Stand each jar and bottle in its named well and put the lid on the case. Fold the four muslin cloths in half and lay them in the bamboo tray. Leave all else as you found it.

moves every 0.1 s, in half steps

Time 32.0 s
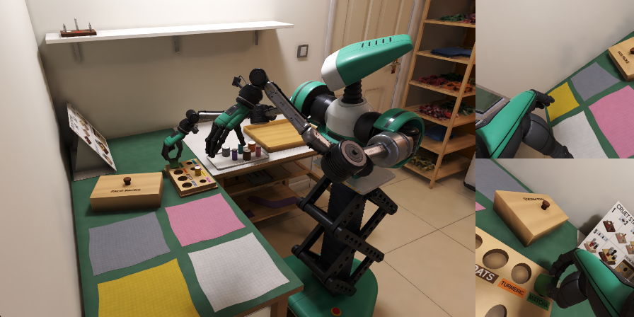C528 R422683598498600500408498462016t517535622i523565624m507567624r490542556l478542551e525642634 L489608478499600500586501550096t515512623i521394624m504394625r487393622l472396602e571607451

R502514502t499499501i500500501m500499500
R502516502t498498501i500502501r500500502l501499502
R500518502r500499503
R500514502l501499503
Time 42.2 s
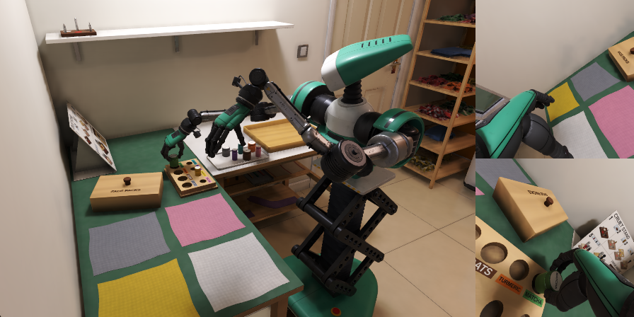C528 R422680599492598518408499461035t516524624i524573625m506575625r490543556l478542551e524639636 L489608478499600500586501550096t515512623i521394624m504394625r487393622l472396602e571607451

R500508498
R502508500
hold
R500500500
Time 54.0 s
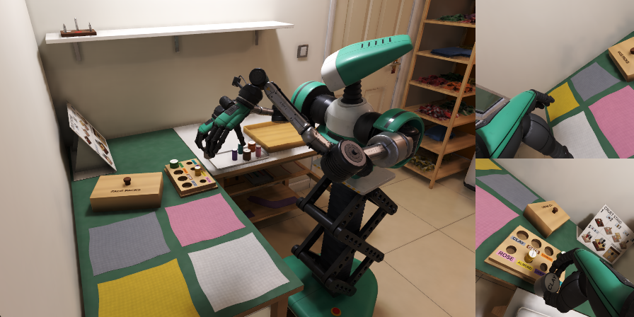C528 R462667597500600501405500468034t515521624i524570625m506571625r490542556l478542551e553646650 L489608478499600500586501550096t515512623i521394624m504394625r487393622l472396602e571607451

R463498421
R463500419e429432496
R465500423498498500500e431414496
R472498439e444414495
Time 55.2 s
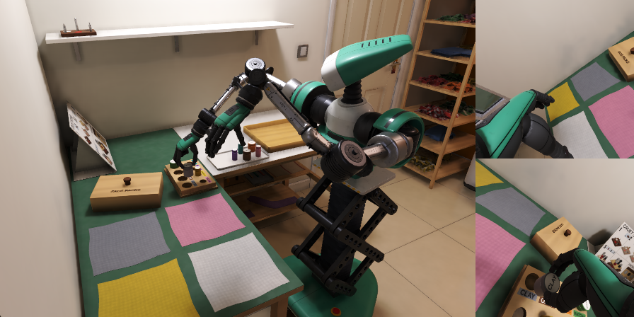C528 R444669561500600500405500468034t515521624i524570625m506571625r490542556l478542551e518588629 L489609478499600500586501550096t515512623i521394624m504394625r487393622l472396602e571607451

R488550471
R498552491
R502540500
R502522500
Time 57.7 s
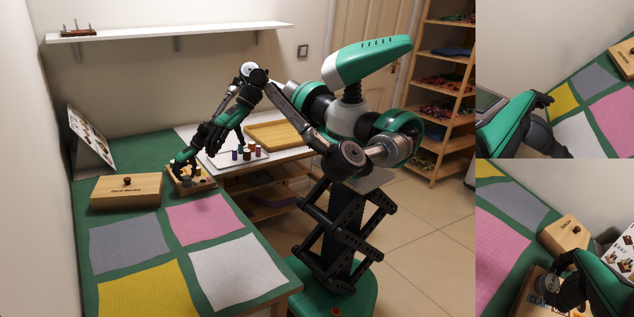C528 R442682556499600499405499467034t515521624i524570625m506571625r490542556l478542551e512591622 L489608478499600500586501550096t515512623i521394624m504394625r487393622l472396602e571607451

R500506498
R500508500
R500508500
R502506500
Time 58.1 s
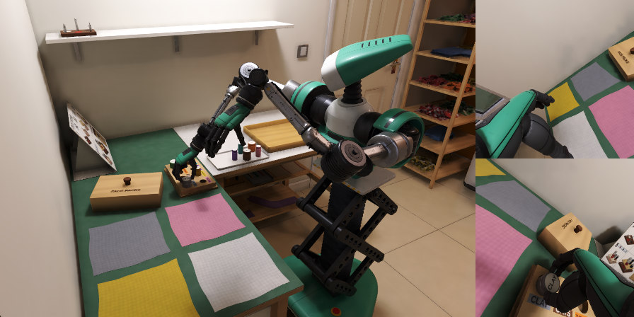C528 R442684556499600499405499467034t515521624i524570625m506571625r490542556l478542551e511591621 L489608478499600500586501550096t515512623i521394624m504394625r487393622l472396602e571607451

R502506498
hold
R500500500
hold
hold
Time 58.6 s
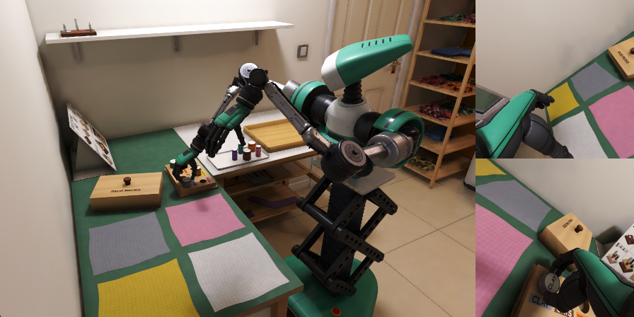C528 R442685556499600499405499467034t515521624i524570625m506571625r490542556l478542551e511592621 L489608478499600500586501550096t515512623i521394624m504394625r487393622l472396602e571607451

hold
Rt501512498i499495499m500495499
Rt500504500i500498500m500498500
Rt500499500i500501500m500501500
Rt500499500i500501500m500501500
Rt500499500i500502500m500502500
Rt500498500i500503500m500503500
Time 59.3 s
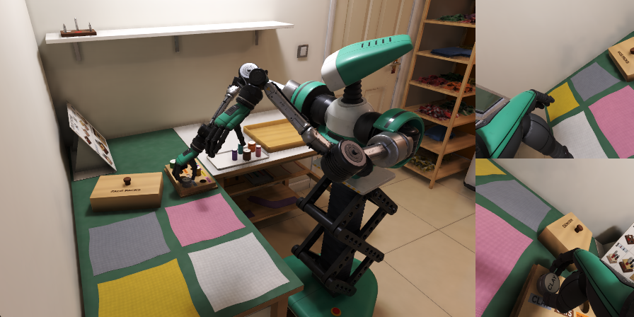C528 R442685556499600499405499467039t515518625i524572625m506573625r490542556l478542551e511592621 L489608478499600500586501550096t515512623i521394624m504394625r487393622l472396602e571607451

R500500500t500495500i500506500m500506500r500499501l500499501
Rt500494500i500508500m500507500r500497503
Rt500496500r500499506l501498505
Rr500499505l501499504
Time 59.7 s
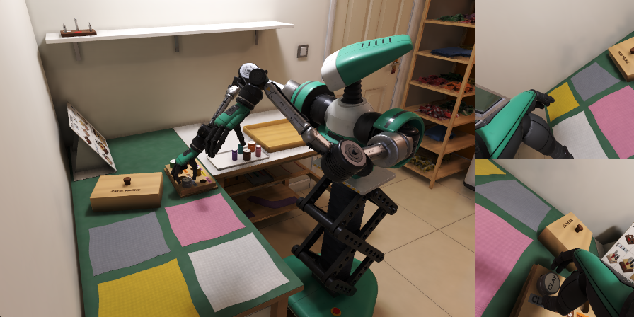C528 R442685556499600499405499467052t515513625i524580625m506580625r490540561l478540554e511592620 L489608478499600500586501550096t515512623i521394624m504394625r487393622l472396602e571607451

Rl501498504
Rr500500502l500500504
Rr500500502
Rr500500502l500500502
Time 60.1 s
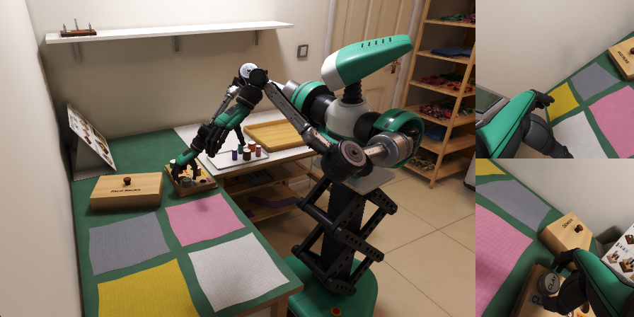C528 R442685556499600499405499467052t515513625i524580625m506580625r490540564l478539559e511592620 L489608478499600500586501550096t515512623i521394624m504394625r487393622l472396602e571607451

Rr500500502l501500501
Rr500500502
hold
R500496500
R500482500
R502464500
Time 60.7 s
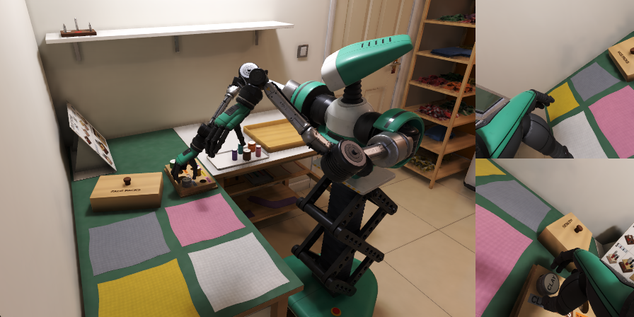C528 R442683556499600499405499467052t515513625i524580625m506580625r490540566l479539559e512591621 L489609478499600500586501550096t515512623i521394624m504394625r487393622l472396602e571607451

R507444507
R513434517t500503500i499497500m500497500
R530450541t500502500i499499500m500499500
R545478562t500507499i499496500m500496499r500500499l500500499
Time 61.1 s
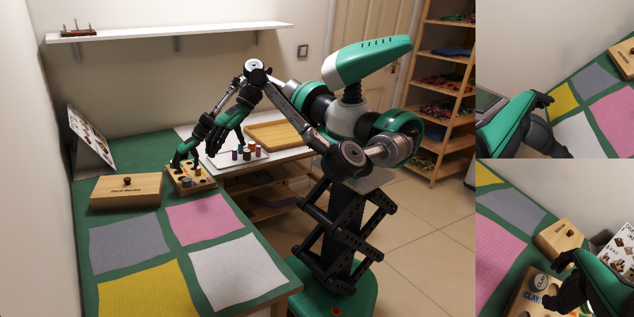C528 R445672560499600499405499468049t515514625i523579625m506579625r490540566l479539559e518589630 L489608477499600500586501550096t515512623i521394624m504394625r487393622l472396602e571607451

R541496557t500503500i500497500m500497500r500500501l500500501
R532500541t500505500m500497500r500500499l500500499
R526502532502498498500t500500501m500499500r500500501l500500501
R525500529t500499500e533544539
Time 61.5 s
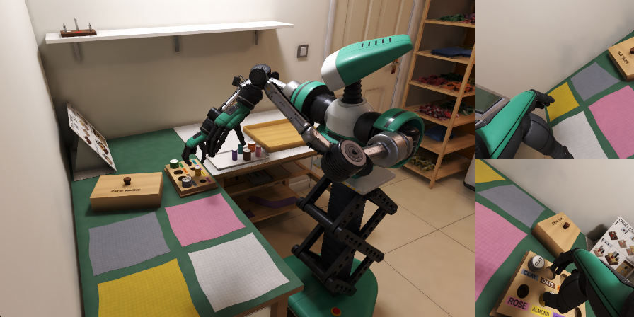C528 R452671571499600499406499467041t515519625i523576625m506575625r490540566l479539559e527599643 L489608478499600500586501550096t515512623i521394624m504394625r487393622l472396602e571607451

R525500529e532518531
R530500533500498500500e531468517
R532498541
R533500548
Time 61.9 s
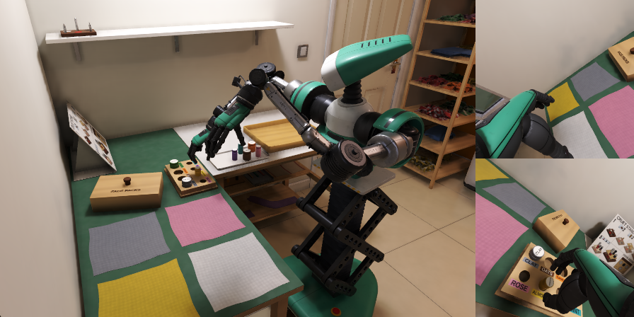C528 R458671578499600500406499466043t515517624i523576625m506575625r490540566l479539560e534594647 L489608478499600500586501550096t515512623i521394624m504394625r487393622l472396602e571607451

R539500557
R549500569500500498500
R556498577
R558498577
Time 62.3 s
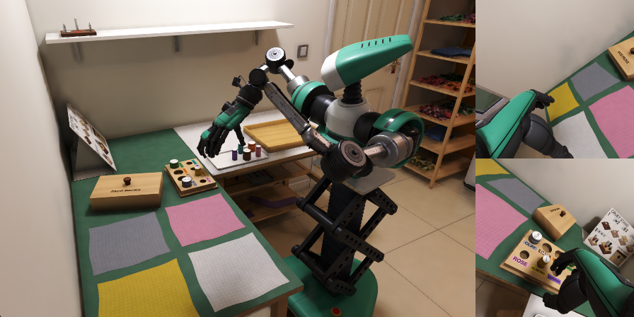C528 R467671592499600500406499466043t515517624i523576625m506575625r490540566l479539560e545578647 L489609478499600500586501550096t515512623i521394624m504394625r487393622l472396602e571607451

R556498577
R554500576500498498500
R556500577
R556502577
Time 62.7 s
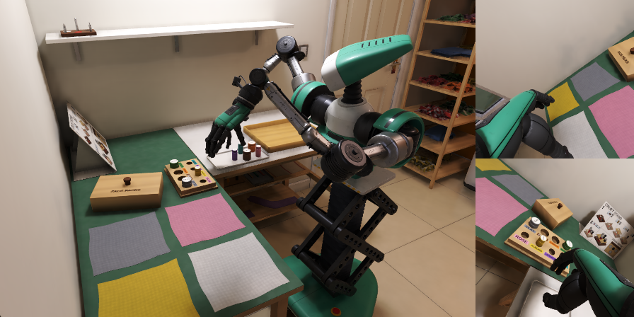C528 R479671608499600500406499465043t515517624i523576625m506575625r490540566l479539560e557565642 L489608478499600500586501550096t515512623i521394624m504394625r487393622l472396602e571607451

R553500572
R548500565e512460460
R547506561e529490500
R545516558500498498500e531508519
